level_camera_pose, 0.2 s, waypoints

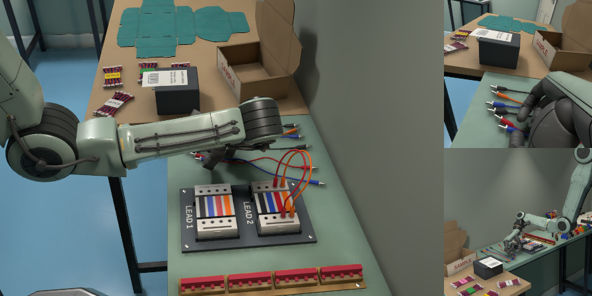R -25 620 720, -41 91 7, 17 0 99, 6, tips 22 38 128, 24 75 131, 8 52 89, -13 48 80. Base. Camera 633, 0 64 77, 100 -1 0
R494655430459591507517500599006t500500500i500500500m500500500r500500500 B500500500

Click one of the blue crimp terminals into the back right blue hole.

R492656431459591507518500598006m500500499r500500499
